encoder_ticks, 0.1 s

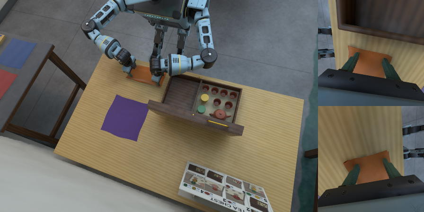R joints 123 27 -93 100 95 -88 -15, 485 -93 18, -11 0 -99, -99 5 11, 67. L joints 113 30 -81 99 88 -98 -24, 498 119 18, -10 0 -99, 99 -5 -10, 68. Torso joints 314. Base. Camera 1070 459 1222, -30 -22 -93, -33 94 -11
3443,2357,989,3184,3129,1042,1878,67,3335,2390,1130,3176,3046,938,1770,68,314,0,0,2048

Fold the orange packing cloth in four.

3442,2357,990,3180,3134,1039,1875,68,3336,2389,1132,3171,3051,934,1766,68,313,0,0,2048
